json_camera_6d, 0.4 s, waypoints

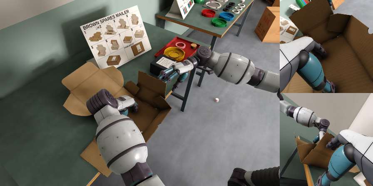R 142 -36 951, -58 76 30, -63 -18 -75, 119, tips 21 -14 152, 30 126 155, 6 130 154. L -58 119 894, 4 68 73, -46 66 -59, 98, tips 21 1 153, 30 -117 155, 5 -117 153. Base. Camera 1540, 0 -68 -74
{"right": {"position": [0.142, -0.036, 0.951], "rotation": [0.515, 0.625, -0.587, -0.633, -0.185, -0.752], "gripper": 0.119, "thumb": [0.021, -0.014, 0.152], "index": [0.030, 0.126, 0.155], "middle": [0.006, 0.130, 0.154]}, "left": {"position": [-0.058, 0.119, 0.894], "rotation": [0.885, 0.313, -0.345, -0.464, 0.658, -0.593], "gripper": 0.098, "thumb": [0.021, 0.001, 0.153], "index": [0.030, -0.117, 0.155], "middle": [0.005, -0.117, 0.153]}, "base": [0.000, 0.000, 0.000]}

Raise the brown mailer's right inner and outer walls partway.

{"right": {"position": [0.095, -0.005, 0.919], "rotation": [0.508, 0.629, -0.588, -0.696, -0.102, -0.711], "gripper": 0.119, "thumb": [0.021, -0.014, 0.152], "index": [0.030, 0.134, 0.152], "middle": [0.006, 0.130, 0.154]}, "left": {"position": [-0.058, 0.129, 0.901], "rotation": [0.885, 0.298, -0.359, -0.464, 0.637, -0.615], "gripper": 0.098, "thumb": [0.021, 0.001, 0.154], "index": [0.030, -0.117, 0.155], "middle": [0.006, -0.117, 0.154]}, "base": [0.000, 0.000, 0.000]}
